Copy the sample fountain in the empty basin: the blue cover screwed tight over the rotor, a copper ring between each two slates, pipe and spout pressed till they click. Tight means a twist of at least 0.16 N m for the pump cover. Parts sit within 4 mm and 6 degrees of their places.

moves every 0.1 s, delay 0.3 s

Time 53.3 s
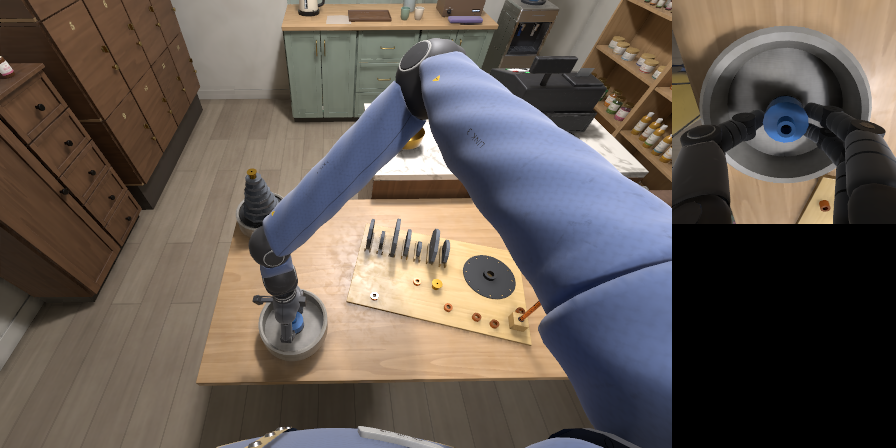C551 R466721341501600500514499599049t500465676i515535677m485537678e539561375 E500550

R498501499500534500500
R499501499500534500500
R499500498500533500500
R499500498500533500500
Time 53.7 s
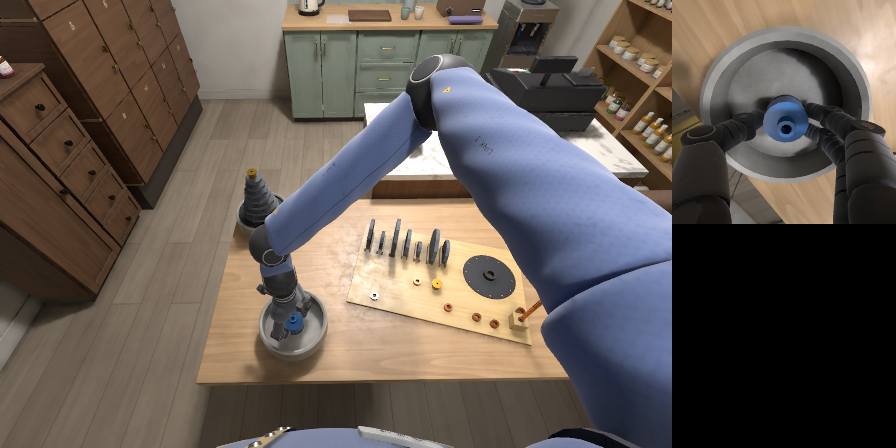C551 R466721341500600500558500582049t500464676i515535678m485536678e544568374 E500550

R498501498500534500500
R498501498500534500500
R499500498500534501500
R499500498500534501500
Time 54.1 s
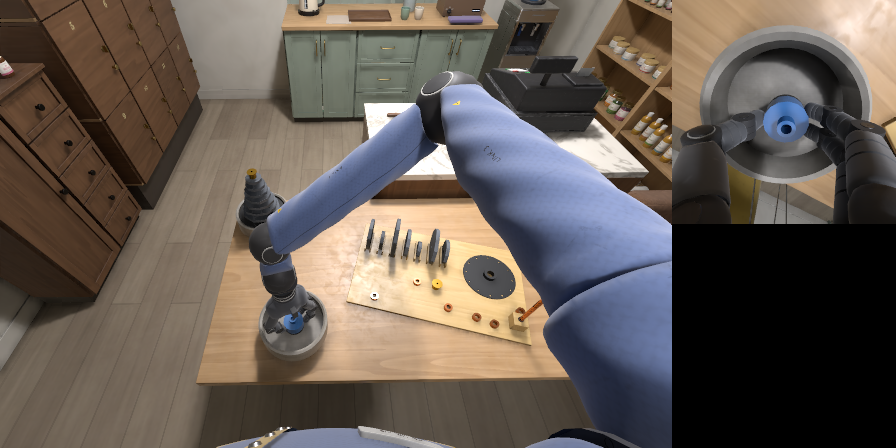C551 R466721341501600500589499546049t500465676i515535678m485536678e549575374 E500550

R498501498500533500500
R498501498500533500500
R498500498500533500500
R498500498500534500500
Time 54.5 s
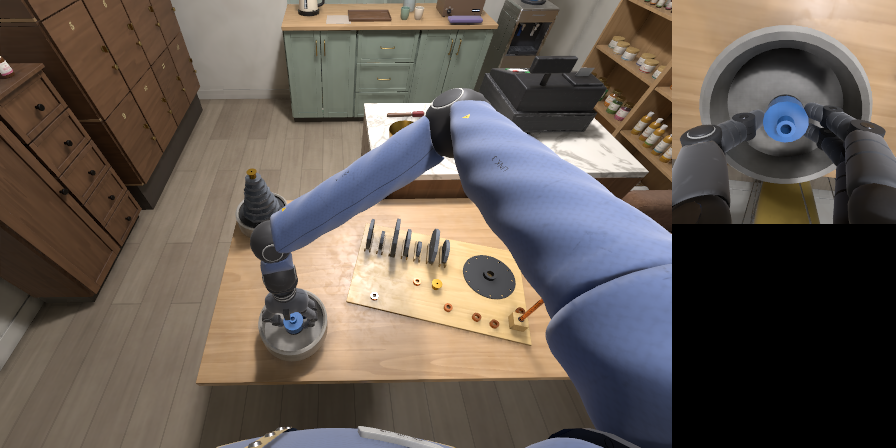C551 R466721341500600500600500498049t500465676i515535678m485536678e554581373 E500550

R498500498501534500500
R498500498501533501500
R498501498500533501500
R498501498500534500500
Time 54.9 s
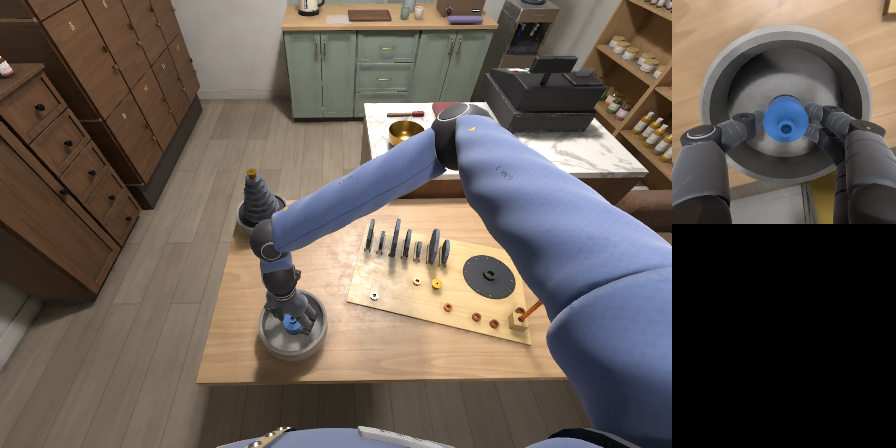C551 R466721342501600500588499452049t500465676i515535678m485536678e557588371 E500550

R498500498501534500500
R498500498501534500500
R498501498500533501500
R498500498500533501500
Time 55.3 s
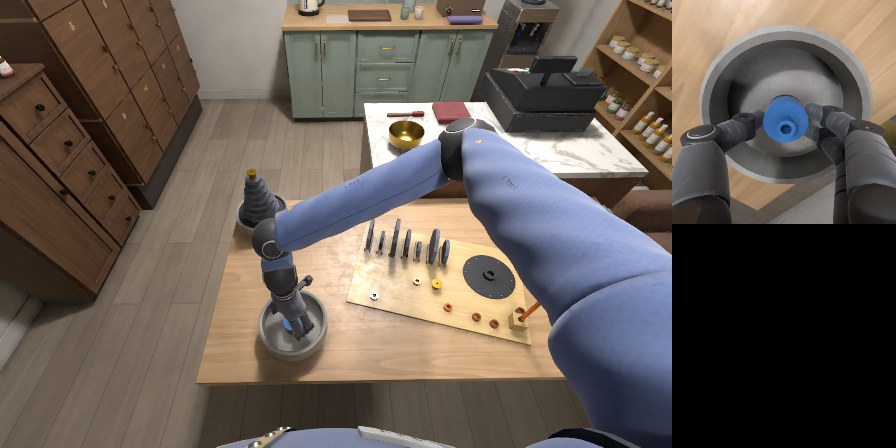C551 R466721342501600500550500413049t500464676i515535678m485536678e560594370 E500550

R498500498501534500500
R497501498501534500500
R497500499501533500500
R498500499500533500500
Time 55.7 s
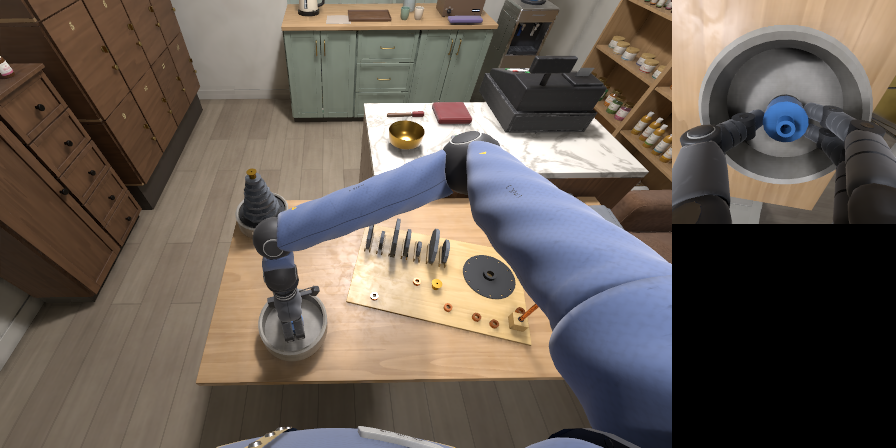C551 R466721342500600500510500400049t500464676i515535677m485536678e564600368 E500550

R498500499500534500500
R498501499501534500500
R498500499501534500500
R498500499501533500500
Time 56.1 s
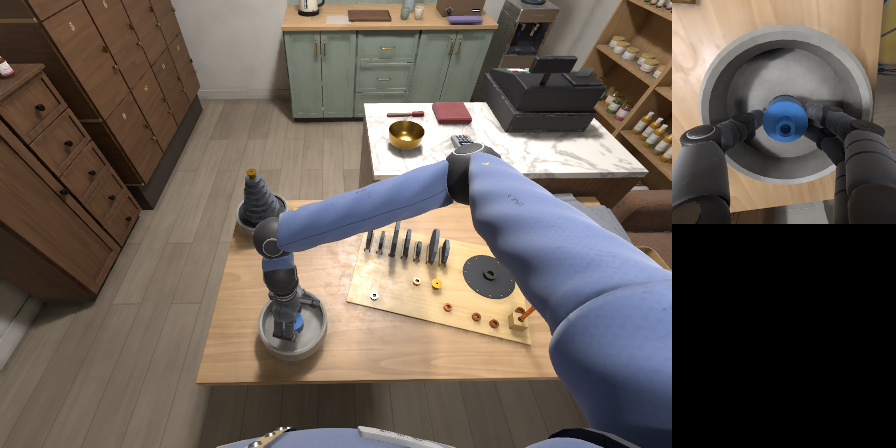C551 R466721342501600499462500407049t500464676i515535677m485536678e566605366 E500550

R498500499501533500500
R498500499501533500500
R498500499501534500500
R498500499500534500500
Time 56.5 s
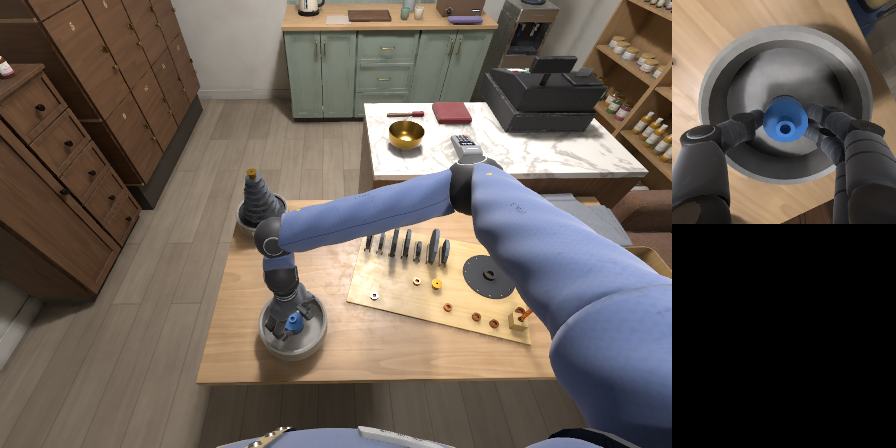C551 R466721342500600500423500436049t500464676i515535677m485536678e568610363 E500550

R498500499500534500500
R498500499501533500500
R498501499501533500500
R499500499500533500500
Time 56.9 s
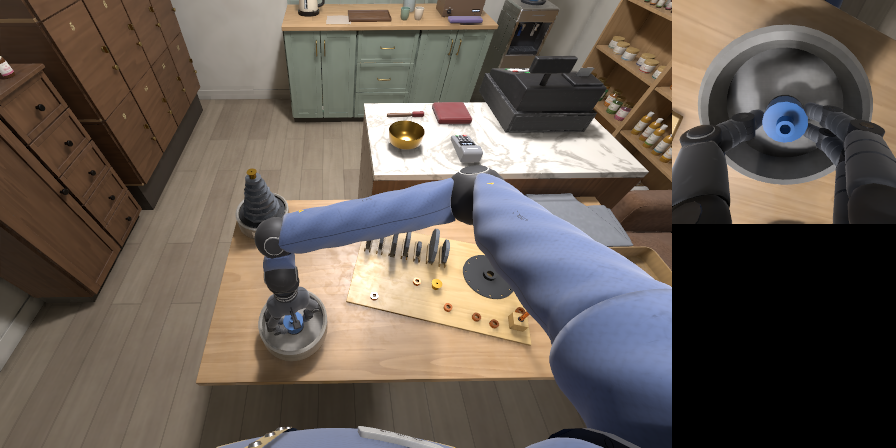C551 R467721342500600500402500479049t500464676i515535677m485536678e569614361 E500550

R499500499500534500500
R499500499500534499500
R499500499500533499500
R499501499501533500500
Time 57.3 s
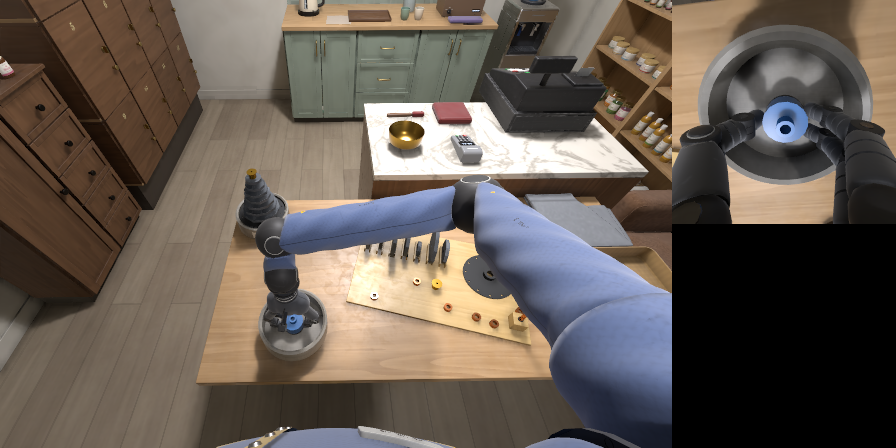C551 R466721341500600500404500527049t500464676i515535677m485536678e570619359 E500550

R499500499501533500500
R499500499500530500500
R499501499500521500500
R499501499500511500500
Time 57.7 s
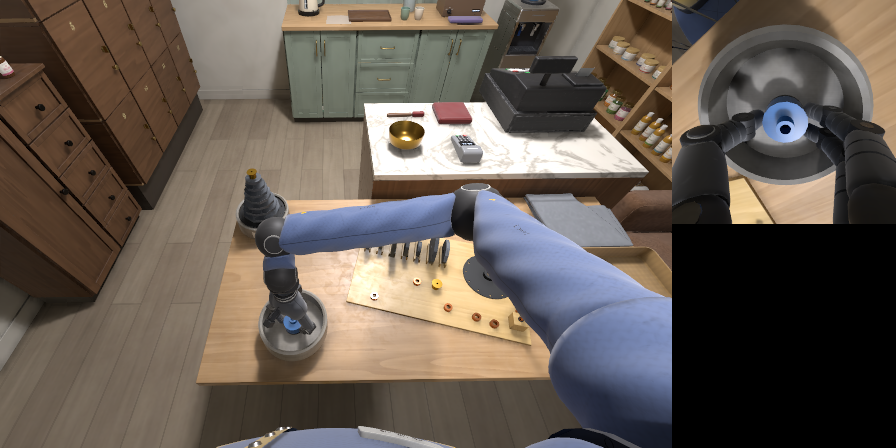C551 R466721341500600500432500573049t500464676i515535677m485536678e570622357 E500550

R500500499500504499500
hold
hold
R500500499500500500500
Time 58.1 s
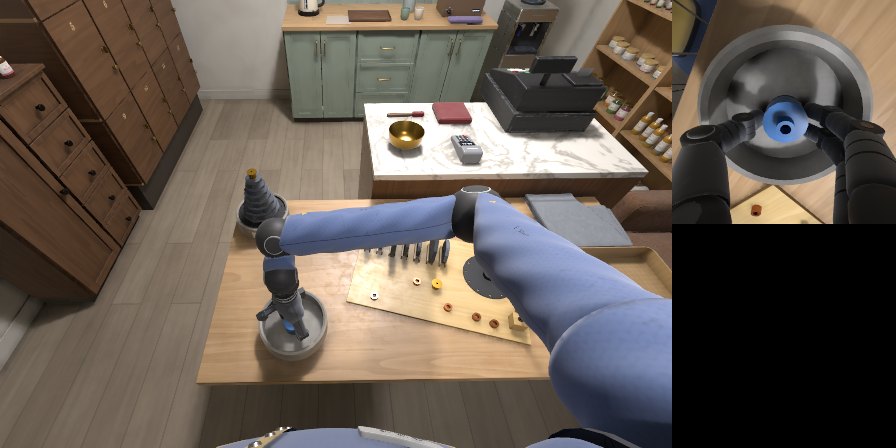C551 R466721341500600500448500586049t500464676i515535677m485536678e570621357 E500550

R499499499
hold
hold
hold
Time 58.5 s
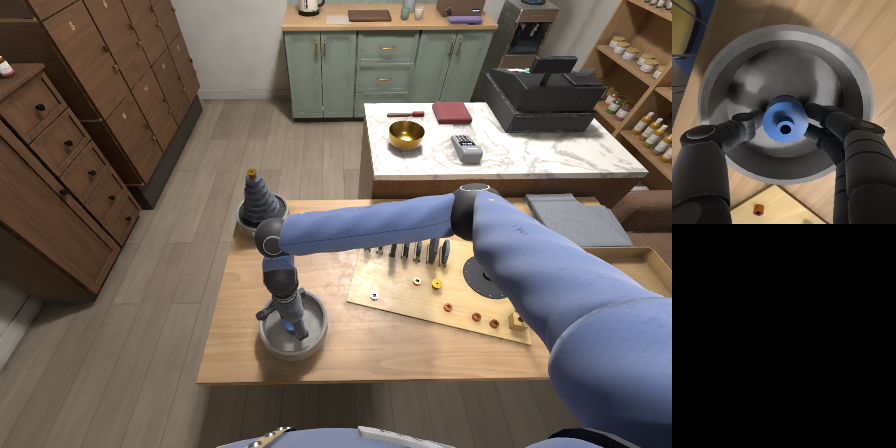C551 R466721341500600500449500586049t500464676i515535677m485536678e570621358 E500550

Rt500513497i500491498m500490498
Rt500504500i500497500m500497500
Rt500499500i500501500m500501500
Rt500498500i500502500m500502500
Rt500497500i500503500m500503500
Rt500496500i500505500m500504500
Rt500494500i500506500m500505500
hold
Rt500497500m500502500
hold
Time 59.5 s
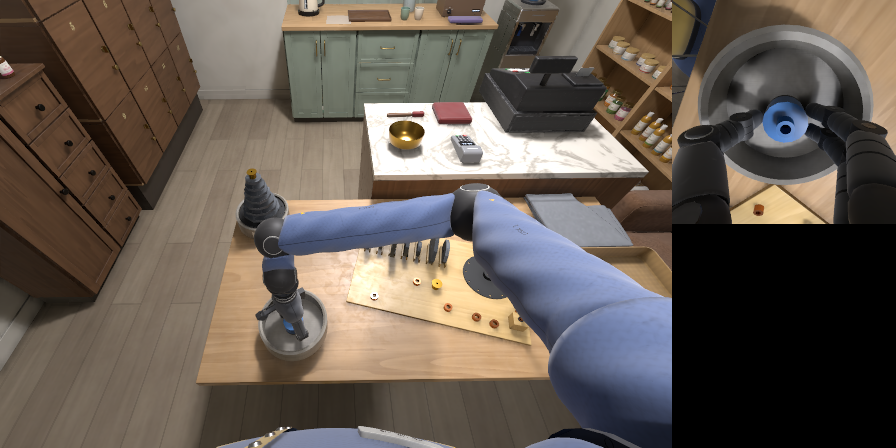C551 R466721341500600500448500586058t500459676i515539678m485540678e570621358 E500550

R499499499500498500500
R500500499500493500500e500487507
R500500499500485500500e496473514
R499499500500475500500e490456522
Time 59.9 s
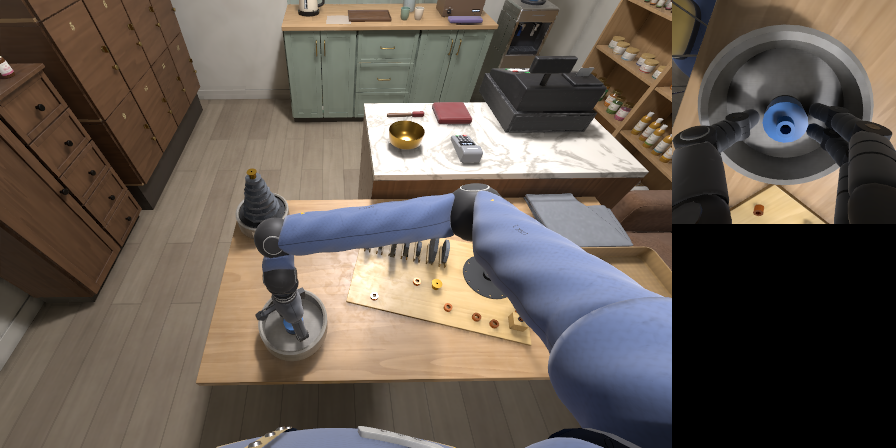C551 R466721341500600500448500585065t500456676i515543678m485543678e570621358 E500550

R499499500500468500500e489457520
R500498501500464500500
R500499500499462500500
R500499499499462500500e497486505
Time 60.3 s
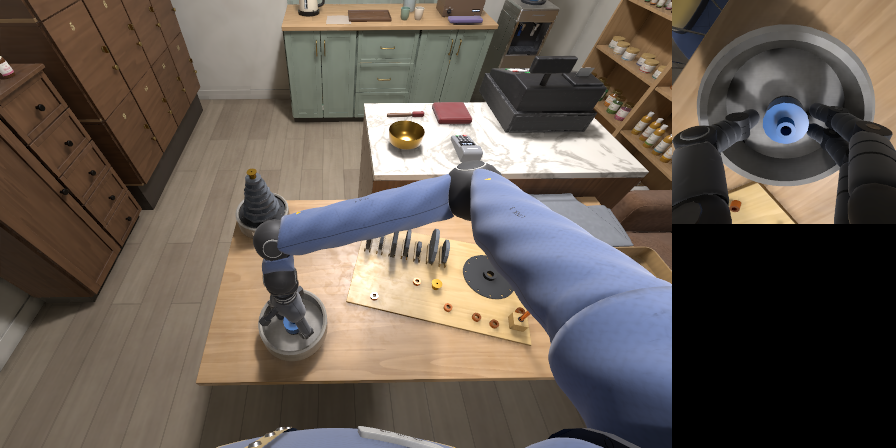C551 R466721341500600501423500564065t500456676i515543678m485543678e566606365 E500550

R499499500500462500500
R499499501500462500500
R499499500499462500500
R499499500500462499500e494484506
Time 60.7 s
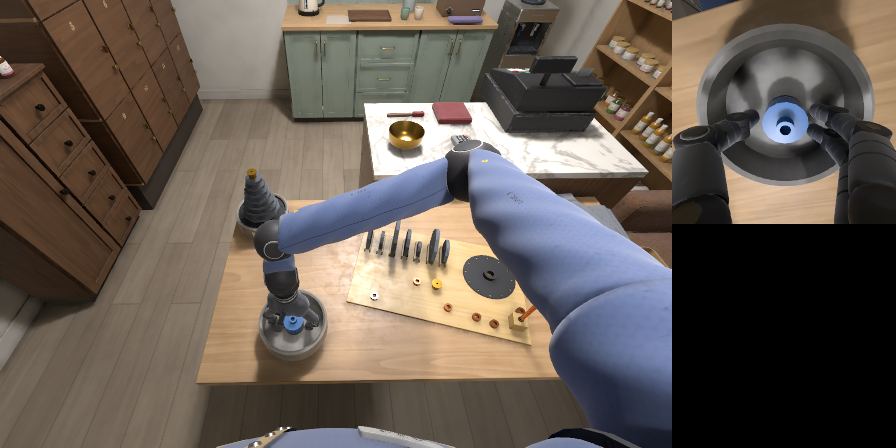C551 R466722341500600501401500513065t500456676i515543678m485543678e564600368 E500550

R499498500500462500500
R498499499500463500500
R498499499500463500500
R498499499500466500500
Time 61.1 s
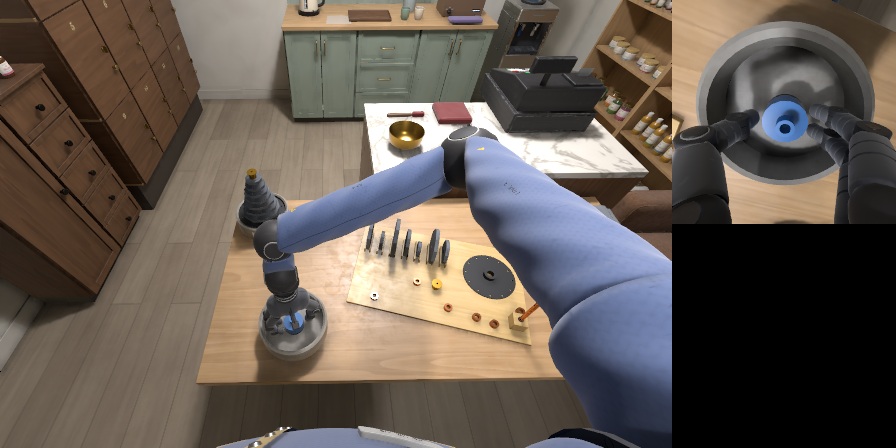C551 R466721342500600500409500458065t500456676i515543678m485543678e561594370 E500550

R499499500500470499500e493486504
R499499500500480500500
R499499499500490500500
hold
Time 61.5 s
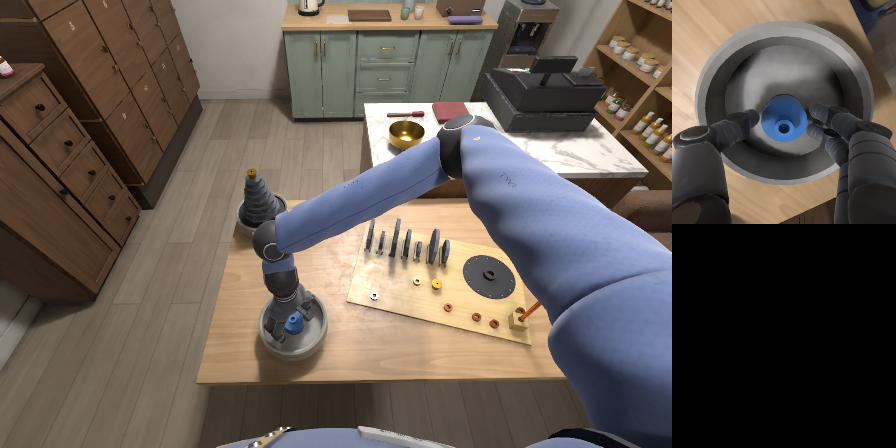C551 R466722342500600500440500420065t500456676i515543678m485543678e558588371 E500550

hold
Rt500501500i500499500m500499500
Rt500505500i500495500m500495500
hold
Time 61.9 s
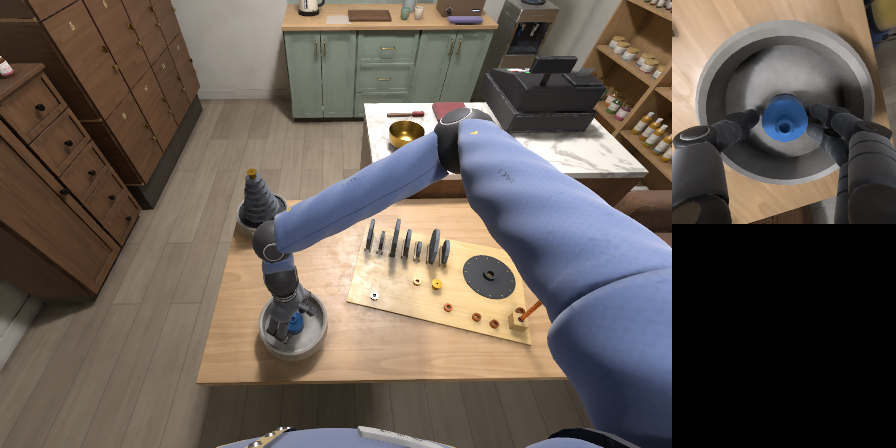C551 R466722342500600500448500415065t500456676i515543678m485543678e558587372 E500550

Rt500505500m500495500
Rt500505500i500496500m500495500
Rt500505500i500496500m500495500
Rt500499500i500496500m500495500
Rt500501500i500500501m500499500
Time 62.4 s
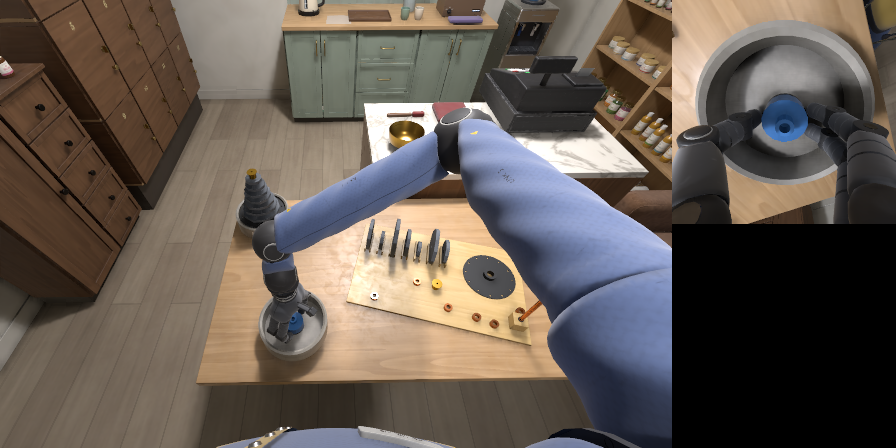C551 R466722342500600500447500415055t500461677i515538678m485538678e558587372 E500550

Rt500508498i500495499m500495499
Rt500516496i500490498m500491498
R500500499t500520495i500487497m500487497
R499501499t500518495i500487497
R499501499t500518495i500486497m500486497
hold
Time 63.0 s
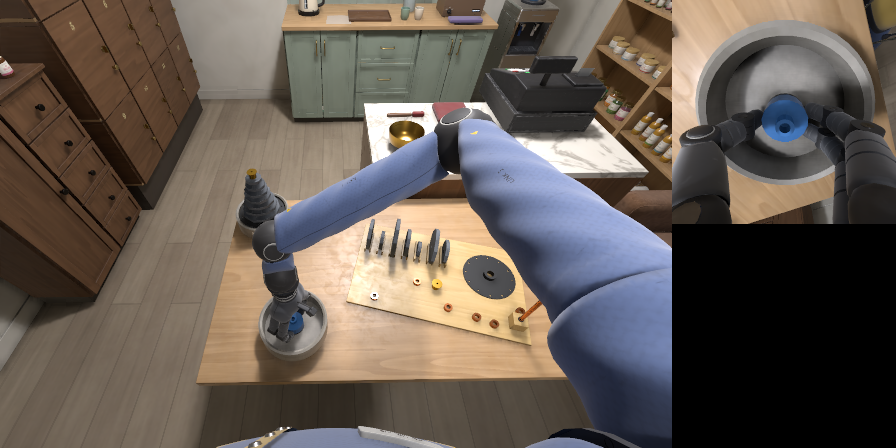C551 R466722342500600500447500415049t500464676i515536678m485535678e558587372 E500550

hold
R499501499500504500500
R499500499500511500500
R500500498500520500500
R500501498500528499500
R500501498500531499500
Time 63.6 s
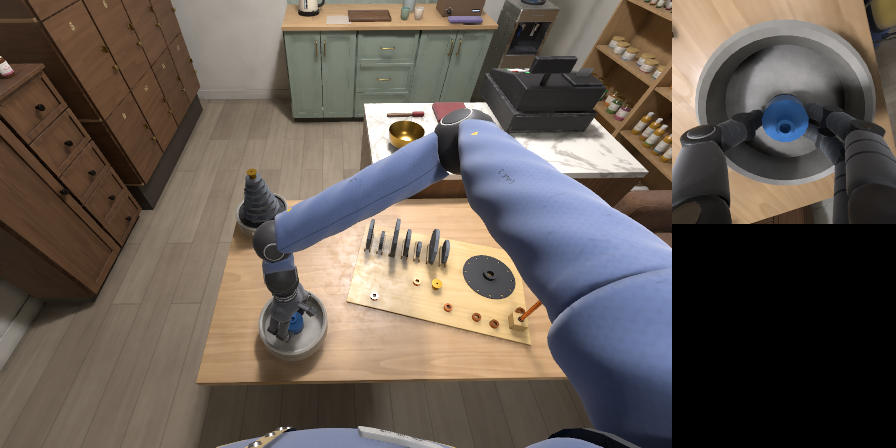C551 R466722342500600500442500419048t500464676i515535678m485534678e558588371 E500550

R499500498501528500500
R500501498501525500500
R500501498500524500500
R499500498500525500500
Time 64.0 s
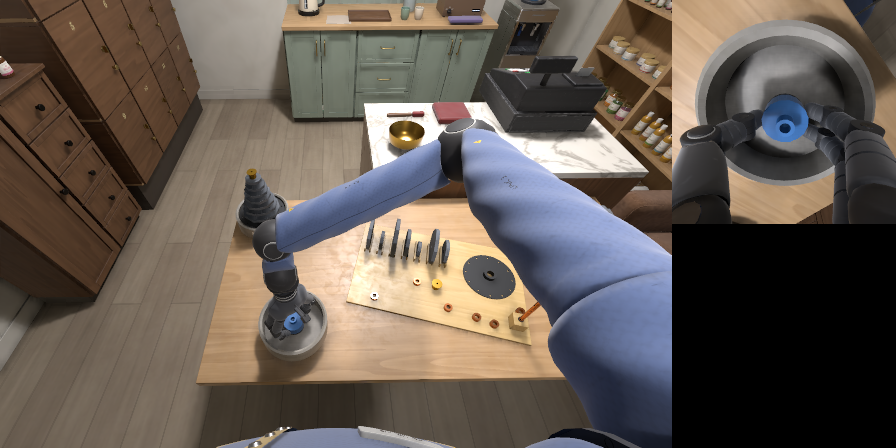C551 R466722342500600500417500444048t500464676i515535678m485534678e561594370 E500550

R499501498500525500500
R499501498500524500500
R499501497500524500500
R499501497500524499500
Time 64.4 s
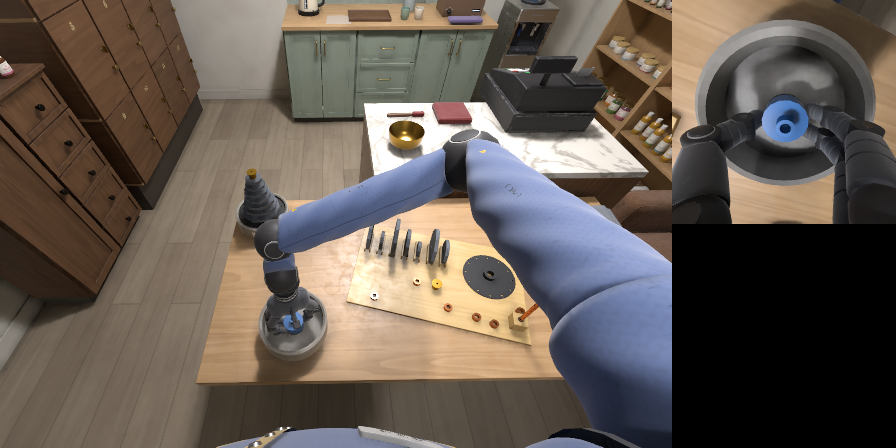C551 R466722342500600500403500477048t500464676i515535678m485534678e564598368 E500550

R499501497500525500500
R499501497500521500500
R499500497500515500500
R499499499500497500500
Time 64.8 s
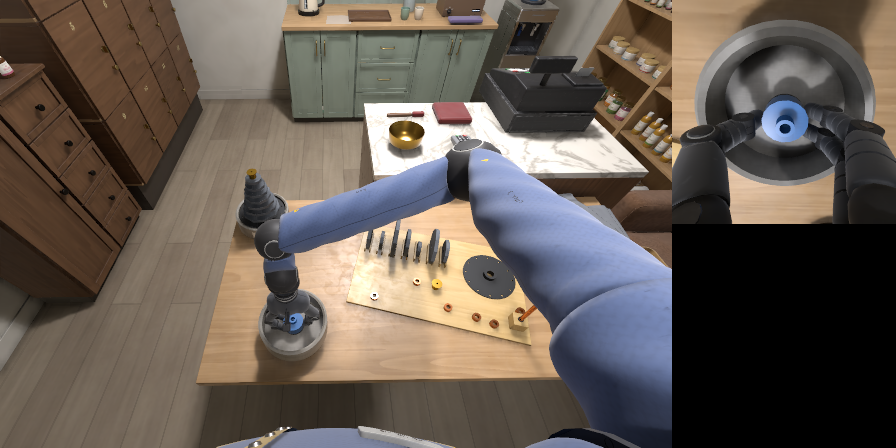C551 R466722342500600500401500510048t500464676i515535678m485534678e565603366 E500550

hold
hold
hold
hold
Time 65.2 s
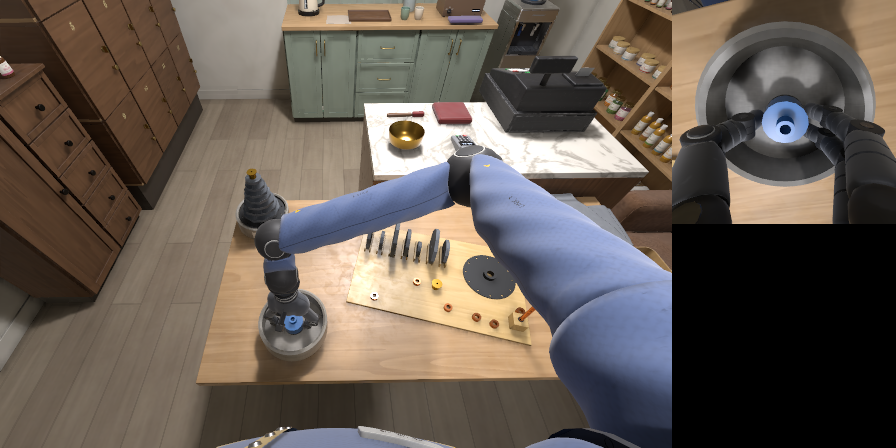C551 R467722342500600500402500518049t500464676i515535678m485535678e566603366 E500550

R499499500500501500500e498494502
R499499500500503500500e496489504
R499499499500503500500e497487505
R499499500500504500500e496489504
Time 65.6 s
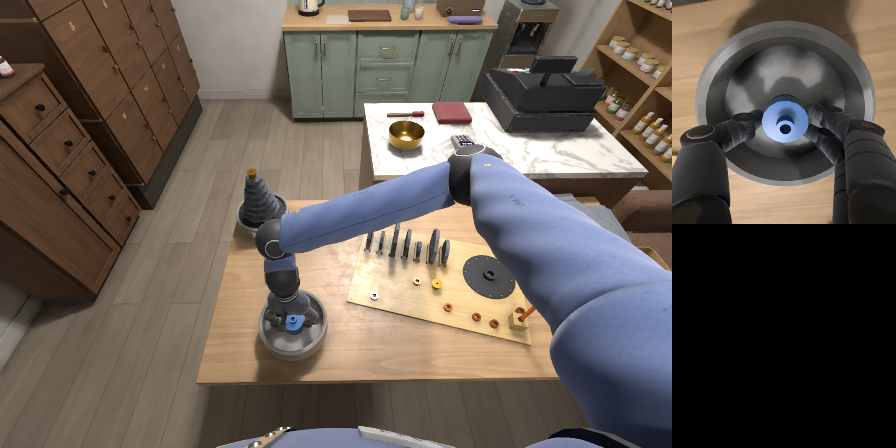C551 R467722342500600500402500519049t500464676i515535678m485535678e566603366 E500550

R499499500500504500500
R499499500500504500500
R499499499500500500500
hold
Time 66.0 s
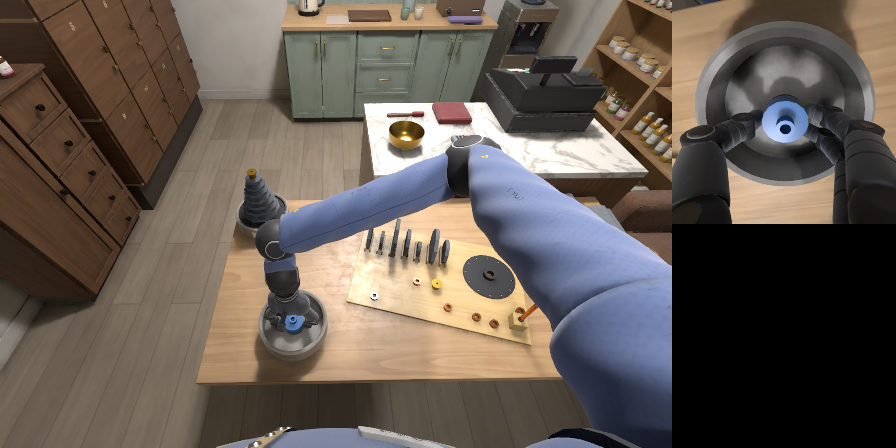C551 R467722342500600500403500523049t500464676i515535678m485535678e564598368 E500550

hold
hold
hold
R499498499t500516496i500488497m500487497
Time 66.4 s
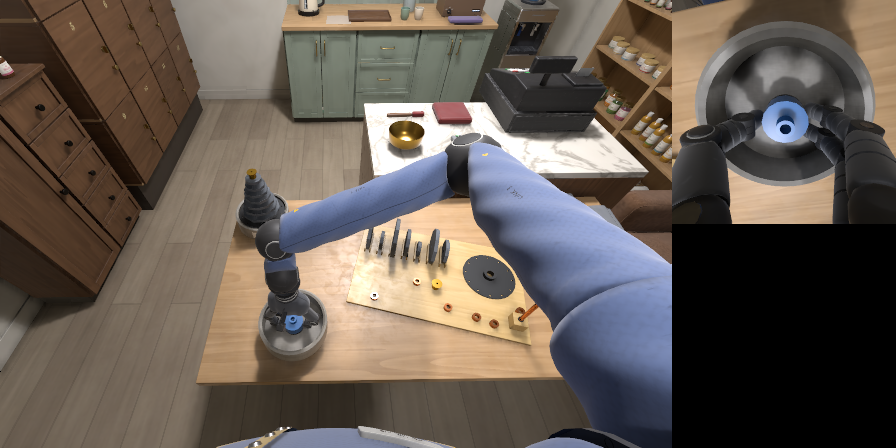C551 R467722341500600500403500522049t500464676i515535678m485535678e564598368 E500550

Rt500507499i500495499m500494499
R499497499t500499500i500501500m500501500
R499495499t500498500i500502500m500502500
R499489499t500497500i500503500m500503500
R500481499t500497500i500504500m500504500e497477507
R503470499t500493500i500507500m500508500e497459512
R508463498500502500500t500494500e505460510
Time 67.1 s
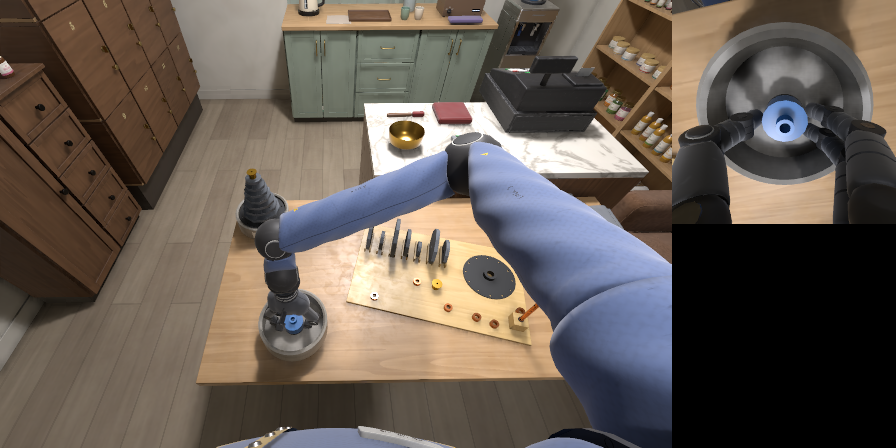C551 R467719341499600500403500523055t500460677i515538678m485538678e564597368 E500550

R527468496500506500500
R547480494499509499500m500502500
R559492494499511499500
R561499494499511500500e563498488
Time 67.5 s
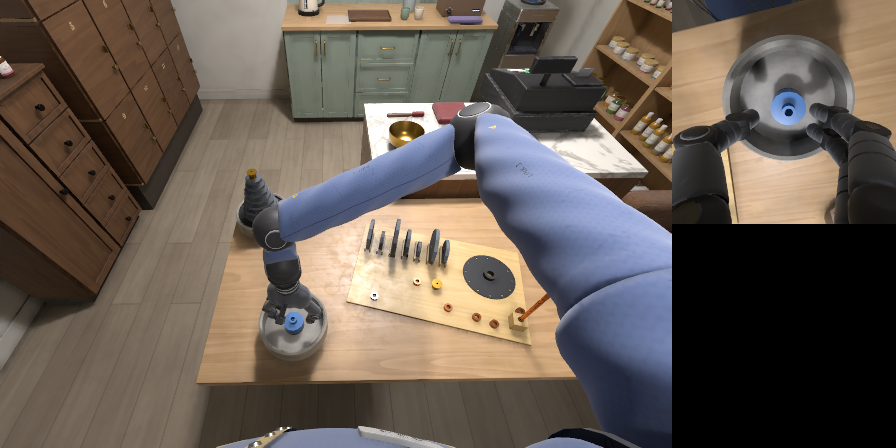C551 R475706341499600501404499529067t500454676i515544678m485545678e569583372 E500550

R561502493500511500500e565497485
R561502493500512499500e564496482
R561502494500512499500e566498477
R561502495499512499500e568496473
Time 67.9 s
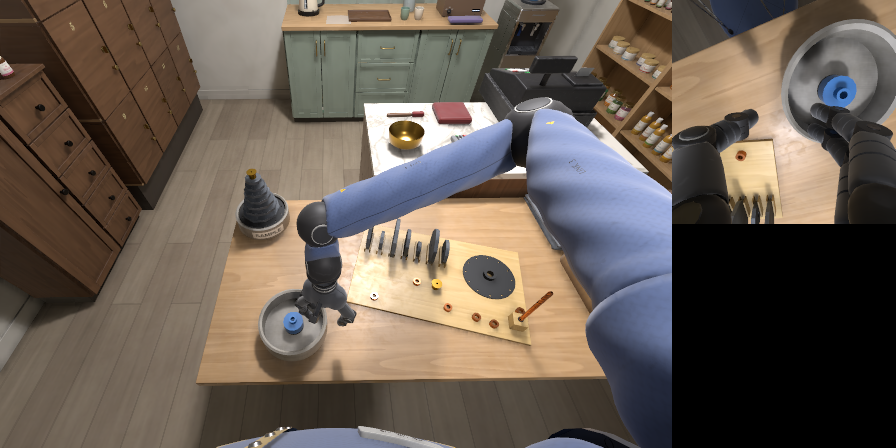C551 R497706338499600500409499542068t500454676i515544678m485545678e593581367 E500550

R561502498499512499500e568494469
R561502500500512500500e568492464
R561502503500512500500e566493459
R561502506500512499500e563492457
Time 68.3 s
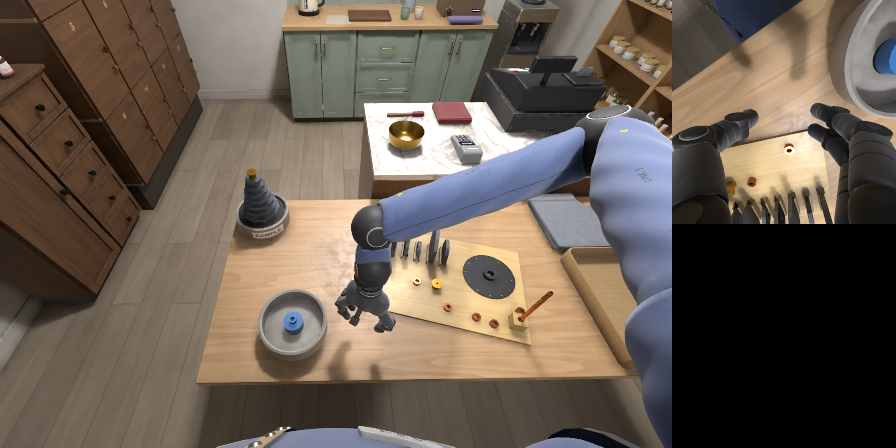C551 R526707337500600500419500559068t500454676i515544678m485545678e620579356 E500550

R560501511500512499500e560489455
R560502514500512499500e555488454
R558501518500512500500e549489453
R558502521500512500500e545495451
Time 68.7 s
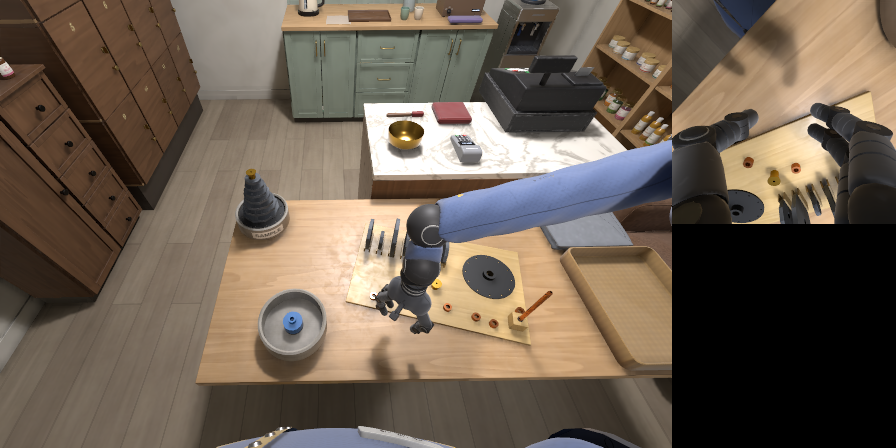C551 R549708339500600500430500571068t500454676i515544678m485545678e646575339 E500550

R556502523501512500500
R555502525501512499500
R553500530501512499500
R551501532500512499500e519492475
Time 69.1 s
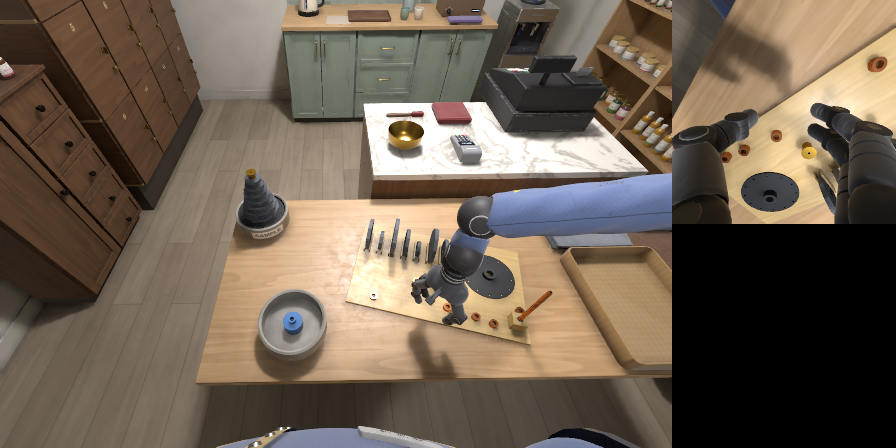C551 R576710349499600500445500584068t500454676i515544678m485545678e664572319 E500550

R550501533500512500500e514492480
R550501534501512500500e511492484
R551501534501511499500
R550500533501511499500
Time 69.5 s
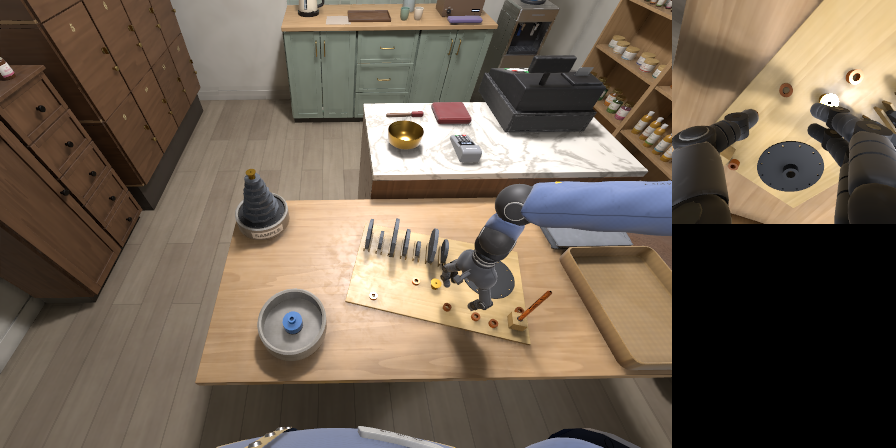C551 R596711361500600499458500591068t500454676i515544678m485545678e672569309 E500550

R547500532501511499500
R541501528501510500500
R531506521501507500500e498502503
R520512513500504499500
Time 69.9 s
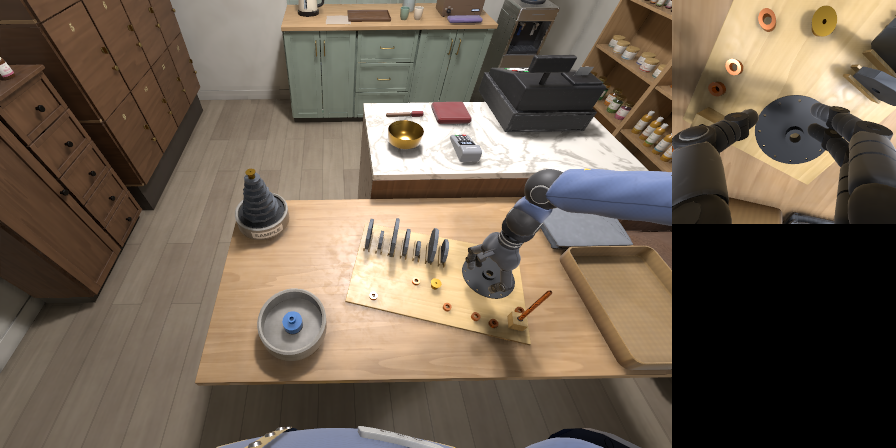C551 R617712376500600500474500597068t500454676i515544678m485545678e675567304 E500550

R509513507501502499500
R502511501
R499506498
hold
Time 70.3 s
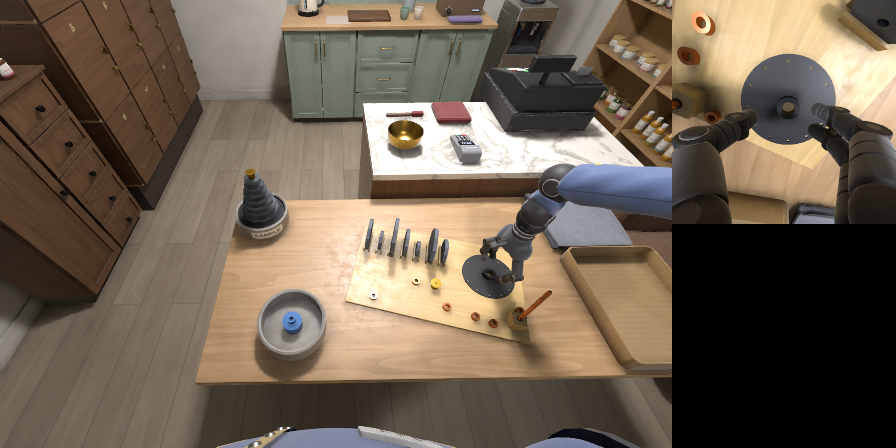C551 R627716382500600499481500598068t500454676i515544678m485545678e674569306 E500550

hold
hold
hold
Rt500504500i500496500m500496500
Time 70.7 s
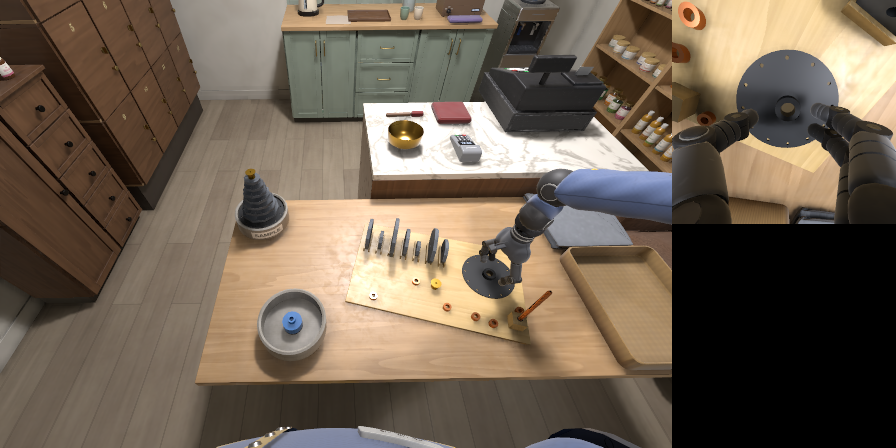C551 R627718382500600500481500598068t500454676i515544678m485545678e674570306 E500550

R499500500t500505500i500495500m500495500
R498502500t500505500i500495500m500495500
R497503501499499500500t500505500i500495500m500495500
R496503501t500501500i500499500m500499500
R497503501t500505499i500496499m500496499
R498504499t500503500i500497500m500497500
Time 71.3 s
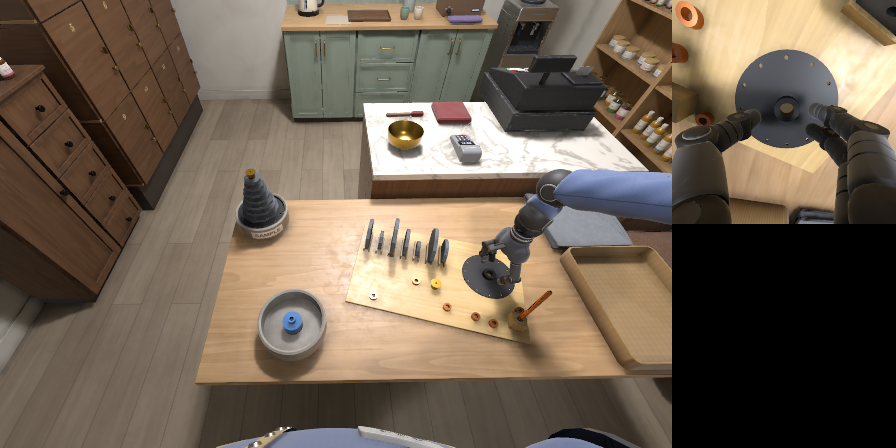C551 R627719383500600500481500598059t500459677i515540678m485540678e673570307 E500550

R499504499t500506499i500496499m500495499
R499504499t500500501i500499500m500498500
R499503499
R499503499
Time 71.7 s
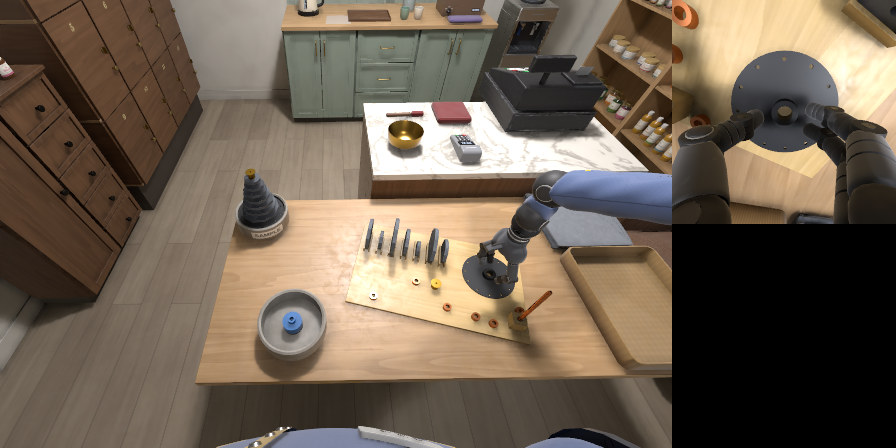C551 R626721383500600499481501598051t500463676i515536678m485537678e672571308 E500550

R499503499
R499504499
R499504499
R499504499
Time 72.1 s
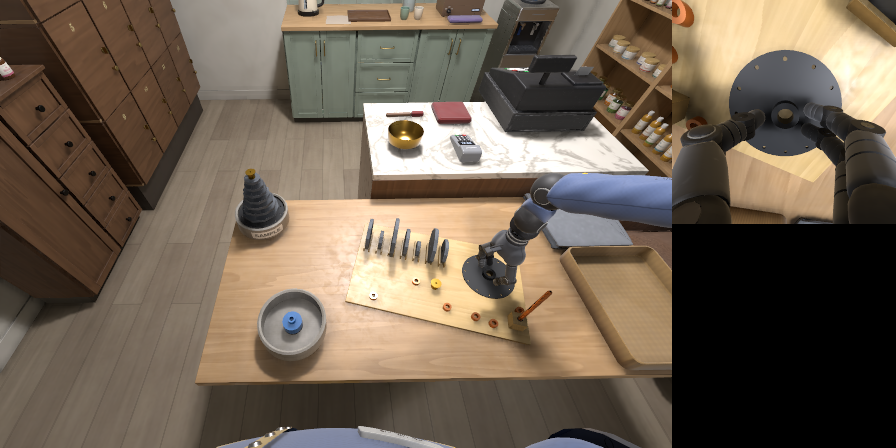C551 R626724383500600499481501598050t500463677i515535678m485535678e671573308 E500550

R499503499
R499498499
Rt500501500
hold
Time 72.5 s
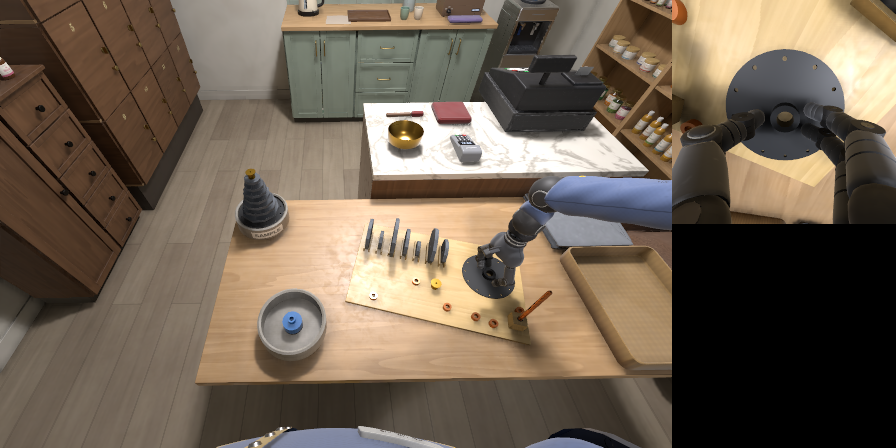C551 R626726383500600499481501598050t500462677i515535678m485535678e671574309 E500550

hold
hold
hold
Rt500506499i500496500m500495500
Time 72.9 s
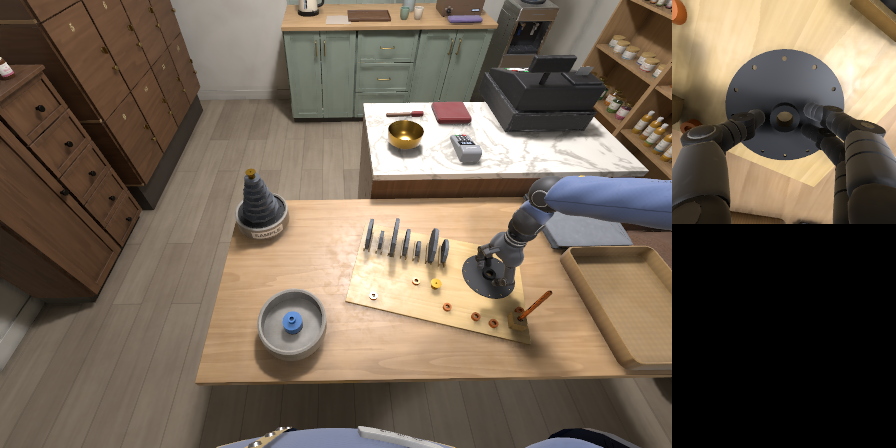C551 R626725383500600499481501598050t500463677i515535678m485535678e671574309 E500550

hold
hold
Rt500504500i500496500m500496500
Rt500504500m500496500
Rt500504500i500496500m500496500
